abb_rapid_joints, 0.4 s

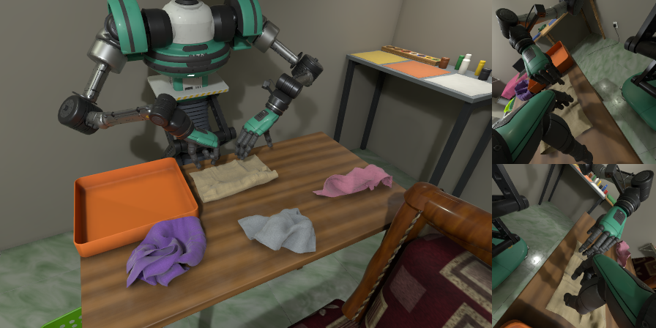R joints 37 40 -33 112 76 -82 -46, 429 -101 39, 2 -1 -100, 0 100 -1, 17, tips 15 25 124, 15 70 125, 6 44 75, -10 40 66, -21 39 59. L joints 49 44 -50 111 81 -72 -40, 424 67 42, -1 0 -100, 0 100 0, 96, tips 15 12 123, 21 -106 124, 4 -105 126, -13 -103 122, -29 -101 104. Torso joints 199. Base. Camera 1140 -333 541, -73 38 -56, 46 89 1
T_ROB_R: MoveAbsJ [36.7,40.2,-33.5,112.0,75.8,-81.9,-46.4], vmax, fine, tool0;
T_ROB_R: g_MoveTo 17.0;
T_ROB_R: Set_thumb [15.1,24.8,124.3];
T_ROB_R: Set_index [15.4,69.6,125.0];
T_ROB_R: Set_middle [6.5,44.1,74.5];
T_ROB_R: Set_ring [-9.6,40.1,65.8];
T_ROB_R: Set_little [-21.4,39.2,59.1];
T_ROB_L: MoveAbsJ [49.2,44.2,-50.0,111.4,81.0,-72.5,-39.8], vmax, fine, tool0;
T_ROB_L: g_MoveTo 96.0;
T_ROB_L: Set_thumb [15.3,12.1,123.0];
T_ROB_L: Set_index [21.0,-105.9,123.9];
T_ROB_L: Set_middle [3.9,-104.6,125.8];
T_ROB_L: Set_ring [-12.6,-103.3,122.1];
T_ROB_L: Set_little [-29.0,-101.4,104.0];
Set_torso [199.1];
Set_base [0.0,0.0,0.0];

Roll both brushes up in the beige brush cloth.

T_ROB_R: g_MoveTo 55.5;
T_ROB_R: Set_thumb [15.1,-1.9,125.5];
T_ROB_R: Set_index [18.4,95.7,126.6];
T_ROB_R: Set_middle [3.5,66.7,116.2];
T_ROB_R: Set_ring [-11.5,48.1,101.9];
T_ROB_R: Set_little [-20.4,38.2,82.1];
T_ROB_L: Set_thumb [15.4,12.5,123.3];
T_ROB_L: Set_index [21.2,-106.1,123.8];
T_ROB_L: Set_middle [3.7,-106.0,125.8];
T_ROB_L: Set_ring [-12.6,-107.0,121.2];
T_ROB_L: Set_little [-28.0,-104.4,102.0];
